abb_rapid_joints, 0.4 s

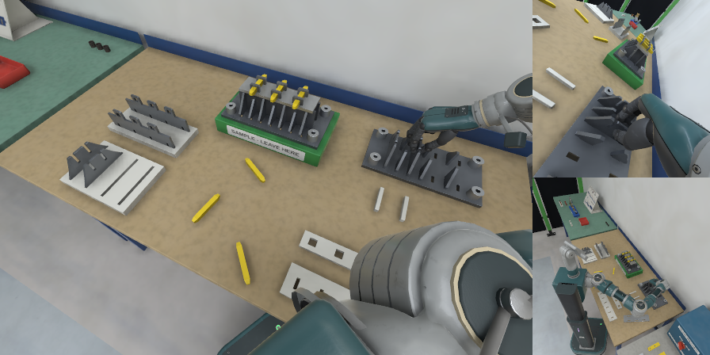R joints 105 124 -108 85 120 -70 -76, 226 -606 55, 6 1 -100, 87 49 6, 1, tips 16 38 124, 24 54 125, 7 54 126, -10 43 56, -22 42 50. Torso joints 682. Base. Head -35 56. Camera 108 -47 541, 46 -32 -83, -57 -82 0
MoveAbsJ [105.5,124.3,-107.6,84.7,120.4,-70.1,-76.4], vmax, fine, tool0;
g_MoveTo 0.8;
Set_thumb [15.5,38.4,124.2];
Set_index [24.2,54.2,125.2];
Set_middle [6.8,54.2,125.6];
Set_ring [-10.4,43.2,56.0];
Set_little [-22.1,41.9,50.4];
Set_torso [682.1];
Set_base [0.0,0.0,0.0];
Set_head [-35.0,56.0];

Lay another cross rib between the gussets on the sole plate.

MoveAbsJ [105.5,124.0,-107.6,84.0,120.6,-70.3,-76.8], vmax, fine, tool0;
g_MoveTo 0.0;
Set_thumb [17.9,56.5,117.2];
Set_index [22.0,45.5,121.6];
Set_middle [5.4,43.2,119.7];
Set_ring [-10.7,42.6,55.8];
Set_little [-21.4,41.1,50.8];
Set_base [0.2,0.2,0.0];
